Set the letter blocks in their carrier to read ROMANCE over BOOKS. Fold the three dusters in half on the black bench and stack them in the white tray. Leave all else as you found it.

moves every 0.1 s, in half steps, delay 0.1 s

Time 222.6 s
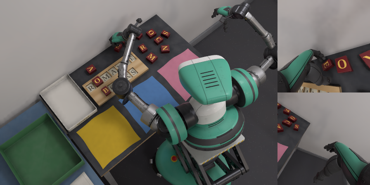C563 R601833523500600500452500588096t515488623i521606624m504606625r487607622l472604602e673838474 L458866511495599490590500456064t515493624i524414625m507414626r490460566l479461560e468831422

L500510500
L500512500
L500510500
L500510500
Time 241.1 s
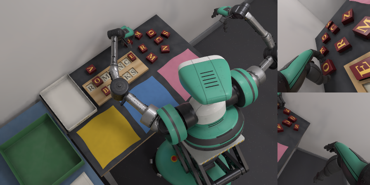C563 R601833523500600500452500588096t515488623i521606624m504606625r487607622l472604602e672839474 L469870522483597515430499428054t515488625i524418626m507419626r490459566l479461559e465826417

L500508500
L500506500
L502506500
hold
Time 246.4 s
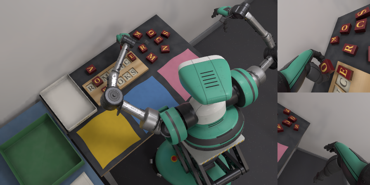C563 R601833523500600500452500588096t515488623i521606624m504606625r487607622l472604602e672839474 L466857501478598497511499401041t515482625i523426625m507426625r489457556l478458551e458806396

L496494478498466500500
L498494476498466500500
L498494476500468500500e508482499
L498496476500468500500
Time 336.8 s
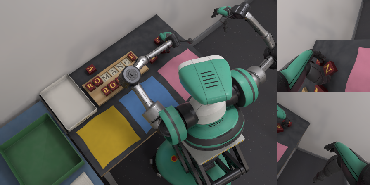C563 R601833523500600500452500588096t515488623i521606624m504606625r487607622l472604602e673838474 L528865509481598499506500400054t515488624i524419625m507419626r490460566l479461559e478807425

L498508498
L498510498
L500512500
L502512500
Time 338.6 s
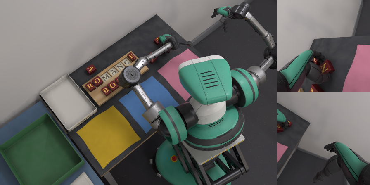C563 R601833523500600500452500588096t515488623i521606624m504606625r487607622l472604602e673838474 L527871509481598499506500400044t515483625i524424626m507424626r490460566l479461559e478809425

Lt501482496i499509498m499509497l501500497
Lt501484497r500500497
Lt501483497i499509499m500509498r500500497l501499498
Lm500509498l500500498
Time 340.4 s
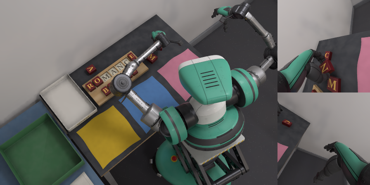C563 R601833523500600500452500588096t515488623i521606624m504606625r487607622l472604602e673839474 L514855503481598502489500401039t515480624i523426626m506426625r490457556l478459551e466806411

L421494463500534500500
L419496464500532500500e461528431
L419498464498532500500e469526436
L419500464498532500500e476528444
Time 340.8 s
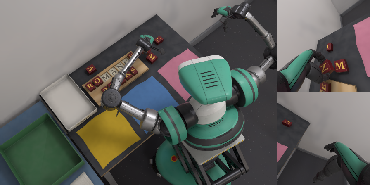C563 R601833523500600500452500588096t515488623i521606624m504606625r487607622l472604602e673838474 L496854495482598507465500406039t515480624i523426626m506426625r490457556l478459551e456813396

L419502464500532500500t500483496i500509498e480528447
L419502464500534500500
L419504462500534500500
L419506464500534500500
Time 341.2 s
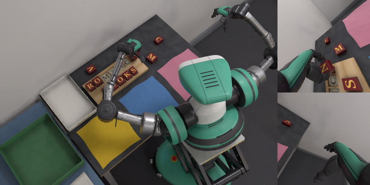C563 R601833523500600500452500588096t515488623i521606624m504606625r487607622l472604602e673839474 L479855488485598511443500418039t514480624i524426625m506426625r490457556l478459551e451819384

L423510465500532500500
L438522472500526502500
L452534479500518502500
L473536488498510500500
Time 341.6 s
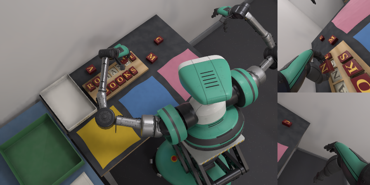C563 R601833523500600500452500588096t515488623i521606624m504606625r487607622l472604602e673838474 L463858481488598515426501433039t514480624i524426625m506426625r490457556l478459551e449825378

L492532495498504500500e500504496
L500522498
L500512500
L500506500
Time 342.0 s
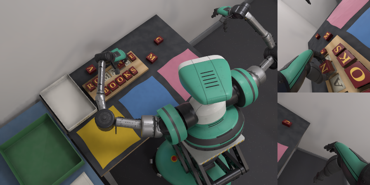C563 R601833523500600500452500588096t515488623i521606624m504606625r487607622l472604602e673838474 L459865479488598514423500437039t514480624i524426625m506426625r490457556l478459551e449827377

hold
Lt502483496m500508498
hold
hold
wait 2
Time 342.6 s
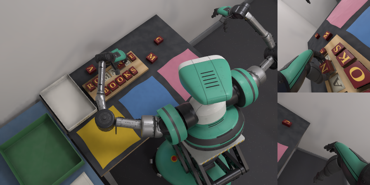C563 R601833523500600500452500588096t515488623i521606624m504606625r487607622l472604602e673838474 L459866479488598514423500436039t514480624i524426625m507426625r490457556l478459551e449827377

L500500498
L502502496500496500500
L502502496500494500500
L502502498t503483496
L500502500
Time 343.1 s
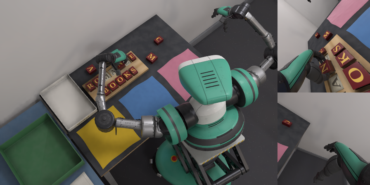C563 R601833523500600500452500588096t515488623i521606624m504606625r487607622l472604602e673838474 L459866478488598514424500434039t515480624i524426625m507426625r490457556l478459551e449827376

L500504500
L500506500
L500506500
L500506500
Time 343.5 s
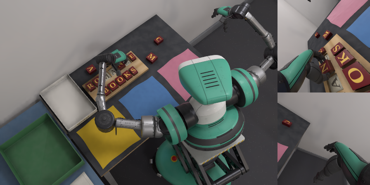C563 R601833523500600500452500588096t515488623i521606624m504606625r487607622l472604602e673838474 L459867479488598514425500434039t516480624i524426625m507426625r490457556l478459551e449827376

L500506498
L500500500
L500494500
hold
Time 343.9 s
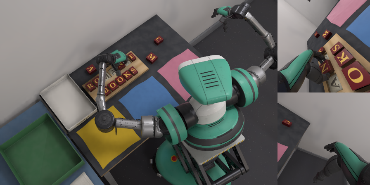C563 R601833523500600500452500588096t515488623i521606624m504606625r487607622l472604602e673838474 L459868479488598514424500434039t516480624i524426625m507426625r490457556l478459551e449828376

hold
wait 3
L500500498
L498502498
L498504498500502500500
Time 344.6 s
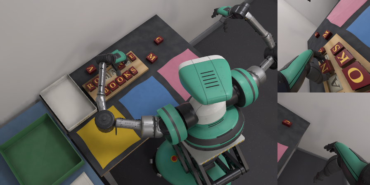C563 R601833523500600500452500588096t515488623i521606624m504606625r487607622l472604602e673838474 L459868479488598514424500434039t516480624i524426625m507426625r490457556l478459551e449828376

L500504500
hold
L500502500
L500502498
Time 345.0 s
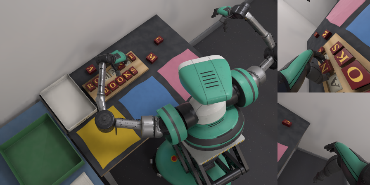C563 R601833523500600500452500588096t515488623i521606624m504606625r487607622l472604602e673838474 L459869479488598514424500435039t516480624i524426625m507426625r490457556l478459551e449828376

L500502498
hold
L500500500
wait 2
Lt501488498i499506499m499506499
Lt500497500i500502500m500502500
Lt500501500i500499500m500499500
Lt500501500i500499500m500499500
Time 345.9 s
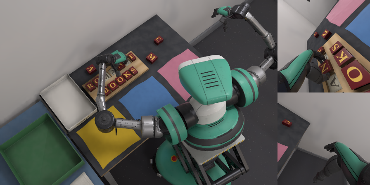C563 R601833523500600500452500588096t515488623i521606624m504606625r487607622l472604602e673838474 L459869478488598514424500435041t516481624i524425625m507425625r490457556l478459551e449828376

Lt500502500i500498500m500498500
Lt500502500i500498500m500497500
Lt500506500i500495500m500495500r500501502l500501501
Lt500505500r500501504l500501503
Ll501502504
Lr500501506l501501505
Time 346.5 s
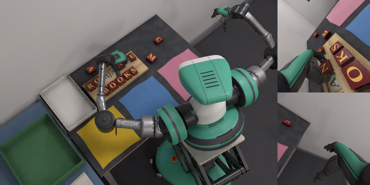C563 R601833523500600500452500588096t515488623i521606624m504606625r487607622l472604602e673838474 L459869478488598514424500435051t516486624i524420625m507420625r490458558l478459552e449828376

Ll500501503
Lt499500500r500501505l500500502
Lr500500502l500500502
Lr500500502
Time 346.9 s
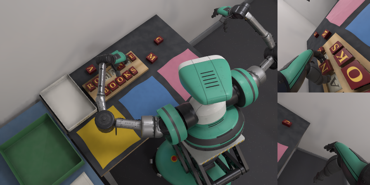C563 R601833523500600500452500588096t515488623i521606624m504606625r487607622l472604602e673838474 L459869478488598514424500435053t515488624i524419625m507419625r490460564l478461557e449828376

Ll500500502
L500492500
L500482500
L502472500l501500501
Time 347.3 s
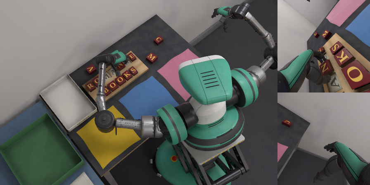C563 R601833523500600500452500588096t515488623i521606624m504606625r487607622l472604602e673838474 L459868479488598514424500435053t515488624i524419625m507419625r490460566l478461559e449828376

L502468500
L502478500
hold
hold
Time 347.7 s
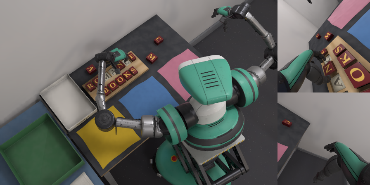C563 R601833523500600500452500588096t515488623i521606624m504606625r487607622l472604602e673838474 L459863479488598514424500435053t515488624i524419625m507419625r490460566l479461560e449827377

L498498498
L490488499t500503500i499497500m500496500
L480478497
L458478495
L437484492502500502500
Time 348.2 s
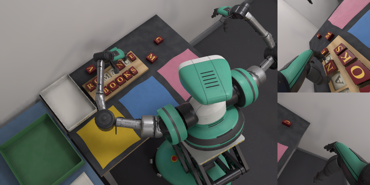C563 R601833523500600500452500588096t515488623i521606624m504606625r487607622l472604602e673838474 L457861478488598514424500435058t515489624i524417625m507416625r490460566l479461560e449826377

L423490491
L419492490502500502500e501494510
L419498490502502504500e501492514
L419500492
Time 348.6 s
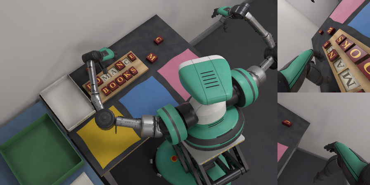C563 R601833523500600500452500588096t515488623i521606624m504606625r487607622l472604602e673838474 L442858477487598515424500435059t515490624i523416625m507415625r490459566l479461560e449826378

L419504492502500504500
L421508492
L431514491502500502500
L445518494
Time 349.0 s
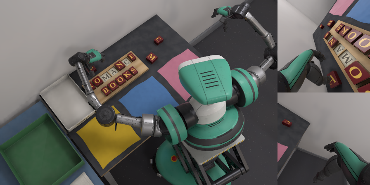C563 R601833523500600500452500588096t515488623i521606624m504606625r487607622l472604602e673838474 L424859475486597517423500436059t515490624i523416625m507415625r490459566l479461560e450826383

L470522496500500502500
L490526499
L498520498500500502500
L500512500
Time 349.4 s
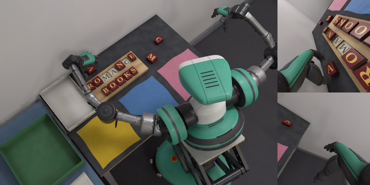C563 R601833523500600500452500588096t515488623i521606624m504606625r487607622l472604602e673838474 L416864474485597518423500436059t515490624i523416625m507415625r490460566l479461560e450828387

hold
hold
hold
hold
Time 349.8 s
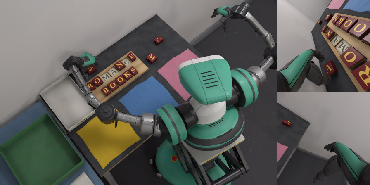C563 R601833523500600500452500588096t515488623i521606624m504606625r487607622l472604602e673838474 L416866474485597518423500436059t515490624i523416625m507415625r490460566l479461560e450828387

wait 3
L500502498
L500504500
L498508500
L498510500
L500510500
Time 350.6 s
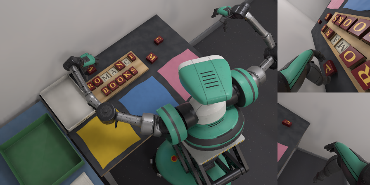C563 R601833523500600500452500588096t515488623i521606624m504606625r487607622l472604602e673838474 L416867474485597518423500436059t515490624i523416625m507415625r490460566l479461560e450829387

L500510500
L500510500
L500510500
L502508500
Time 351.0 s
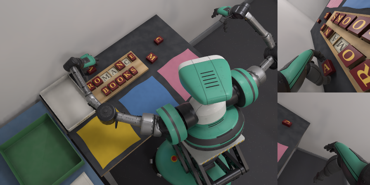C563 R601833523500600500452500588096t515488623i521606624m504606625r487607622l472604602e673838474 L416870474485597518423500436059t515490624i523416625m507415625r490460566l479461560e450830387

L500506498
L500506498e500494498
L500504500
L500502500
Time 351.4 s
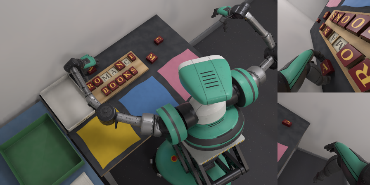C563 R601833523500600500452500588096t515488623i521606624m504606625r487607622l472604602e673838474 L416871474485597518423500436059t515490624i523416625m507415625r490460566l479461560e450830386

hold
hold
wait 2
L502498500t500493500i500505500m500506500
Lt500488500i500511500m500511500
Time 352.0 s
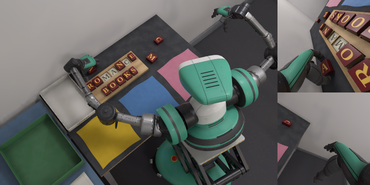C563 R601833523500600500452500588096t515488623i521606624m504606625r487607622l472604602e673838473 L416872474485597518423500436059t515490624i523416625m507415625r490460566l479461560e450830386

Lt500497500i500504500m500505500
Lt501495500i500502500m500502500l500500499
Lt501488498i500503499m499503498r500500497l500500497
Lt502481497i500507499m499506498
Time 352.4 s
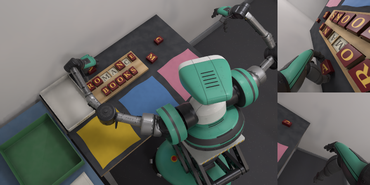C563 R601833523500600500452500588096t515488623i521606624m504606625r487607622l472604602e673838473 L416872474485597518423500436048t515485624i523422626m507422626r490460566l479461559e450830386

Lt501484497m499507498r500500497
Lt501483497i499510499m500509498r500500497l501499498
Ll501499498
Lr500500497l501499498
Lr500500497l500500498
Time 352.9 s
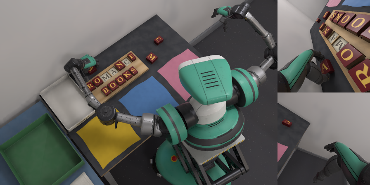C563 R601833523500600500452500588096t515488623i521606624m504606625r487607622l472604602e673838473 L416872474485597518423500436045t515482624i523422625m506422625r490460561l479460555e450830386

hold
Lr500499497l500500498
hold
hold
L500482498t500483497r499499499l500499499
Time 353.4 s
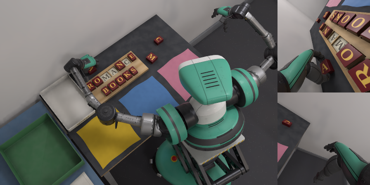C563 R601833523500600500452500588096t515488623i521606624m504606625r487607622l472604602e673838473 L416872474485597518423500436045t515482624i523422625m506422625r491459557l479460552e450830386

L502460498
L504436500
L506426500500496500500t501483497r500499499l500499499
L512440499500484500500
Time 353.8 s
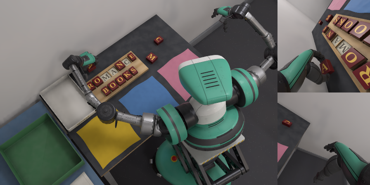C563 R601833523500600500452500588096t515488623i521606624m504606625r487607622l472604602e673838473 L416862474485597518423500436045t514482624i523422625m506422625r490458557l478459552e450827387

L520462497498474500500
L526480496500468500500
L526490496500466500500
L526494498502468500500
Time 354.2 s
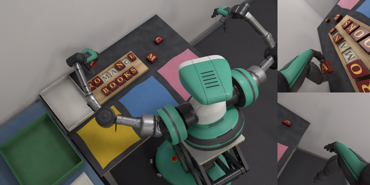C563 R601833523500600500452500588096t515488623i521606624m504606625r487607622l472604602e673838473 L421855474481597514438499422045t514482624i523422625m506422625r490457556l478458551e450825380

L526494498502468500500e497494464
L526496498500468498500e501492464
L526496498500468498500
L526496498500466500500
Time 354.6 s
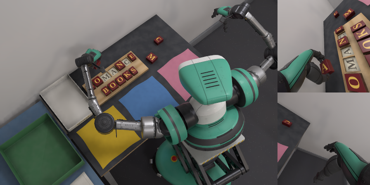C563 R601833523500600500452500588096t515488623i521606624m504606625r487607622l472604602e673838473 L426854473479597509459500409045t514482624i523422625m506422625r490457556l478458551e449824372

L526496498500466500500
L526498498500468500500
L524498498500468500500
L524496498500466500500
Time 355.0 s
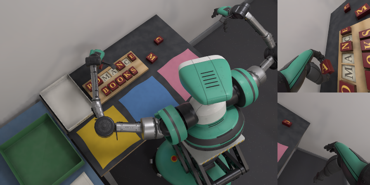C563 R601833523500600500452500588096t515488623i521606624m504606625r487607622l472604602e673838474 L431853473476597504482500402045t514482624i523422625m506422625r490457556l478458551e449824368

L526498498500466500500
L526500498500468500500
L524502498500468500500
L524502498500468500500
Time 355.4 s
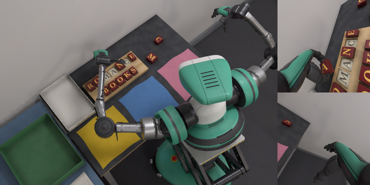C563 R601833523500600500452500588096t515488623i521606624m504606625r487607622l472604602e673838474 L437853472476597498507500400045t514482624i523422625m506422625r490457556l478458551e449823367

L526502498500466500500
L526502498500466500500e499486514
L524502498500468500500
L524502498500468500500
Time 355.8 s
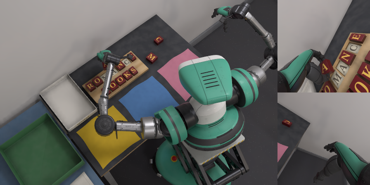C563 R601833523500600500452500588096t515488623i521606624m504606625r487607622l472604602e673838474 L442854472477597493532500405045t514482624i523422625m506422625r490457556l478458551e450821369

L524504498500466500500
L526504498498466500500
L524508498498468500500
L520522501500474500500
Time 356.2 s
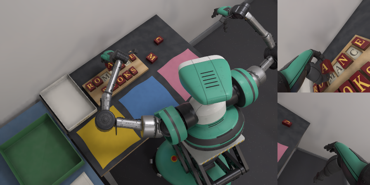C563 R601833523500600500452500588096t515488623i521606624m504606625r487607622l472604602e673838474 L447855471480597487555500416045t514482624i523422625m506422625r490457556l478458551e450819374

L514538499500482500500t503483497m500508499
L508540497498490500500
L502534500e500500506
L502524500
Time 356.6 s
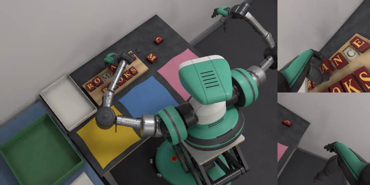C563 R601833523500600500452500588096t515488623i521606624m504606625r487607622l472604602e673838474 L450862471481597484564500423045t516482624i523422625m507422625r490457556l478458551e450820377

L502512500
L500506500
hold
Lt500483497
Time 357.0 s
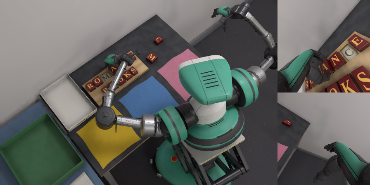C563 R601833523500600500452500588096t515488623i521606624m504606625r487607622l472604602e673838474 L450865471481597484564500423045t516482624i523422625m507422625r490457556l478458551e450820378

hold
hold
hold
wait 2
L498500498502500500500
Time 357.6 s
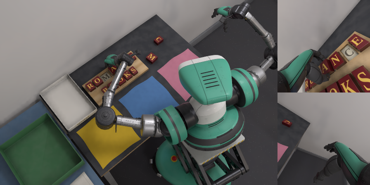C563 R601833523500600500452500588096t515488623i521606624m504606625r487607622l472604602e673838474 L450865471481597484564500423045t515482624i523422625m507422625r490457556l478458551e450820378

L496502498
L498502500
L500502500
hold
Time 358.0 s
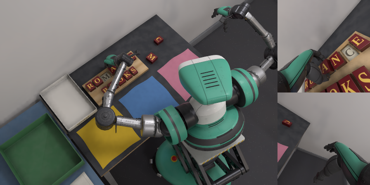C563 R601833523500600500452500588096t515488623i521606624m504606625r487607622l472604602e673838474 L449866471481597485564501423045t515482624i523422625m507422625r490457556l478458551e450821377

L500502498
L500504500
L500506500
L500506500
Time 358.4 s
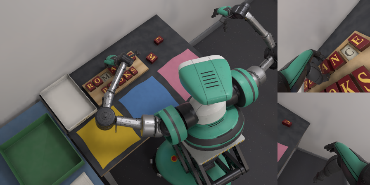C563 R601833523500600500452500588096t515488623i521606624m504606625r487607622l472604602e673838474 L449867471481597485564501423045t515482624i523422625m507422625r490457556l478458551e450821377

L500504500
L500504500
L500504498
L500504498
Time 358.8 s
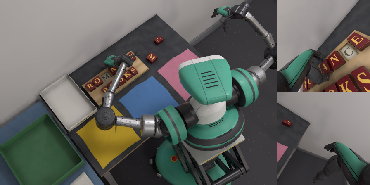C563 R601833523500600500452500588096t515488623i521606624m504606625r487607622l472604602e673838474 L449868471481597485564500423045t515482624i523422625m507422625r490457556l478458551e450821377

L500504500
hold
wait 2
Lt500491499i500505499m500504499
Lt500501500i500501500m500501500
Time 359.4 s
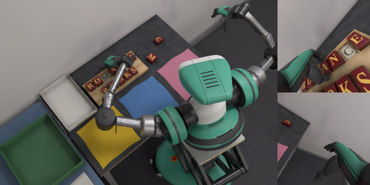C563 R601833523500600500452500588096t515488623i521606624m504606625r487607622l472604602e673838474 L449869471481597485564501423045t515482624i523422625m507422625r490457556l478458551e450822377

Li500499500m500499500
Lt500501500i500498500m500498500
Lt500501500i500497500m500497500
Lt500502500i500497500m500497500
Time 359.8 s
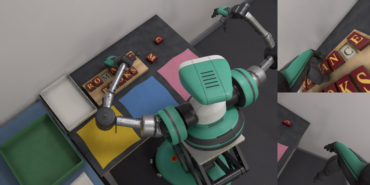C563 R601833523500600500452500588096t515488623i521606624m504606625r487607622l472604602e673838474 L449869471481597485564501423049t515485624i524421625m507421626r490457556l478458551e450822377

Lt500506500i500495500m500496500r500500503l501502502
Lt500505500i500497500r500501504l500501503
Lr500502507l501502506
Ll500501504
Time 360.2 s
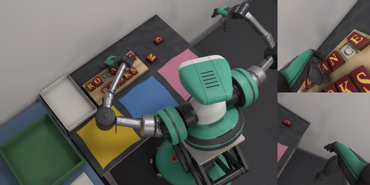C563 R601833523500600500452500588096t515488623i521606624m504606625r487607622l472604602e673838474 L449869471481597485564501423058t515489624i524416625m507416626r490458559l478459553e450822377

Lr500500504
Lr500500502l500500502
Lr500500502
Lr500500502l500500502
L500496500r500500502
L500490500
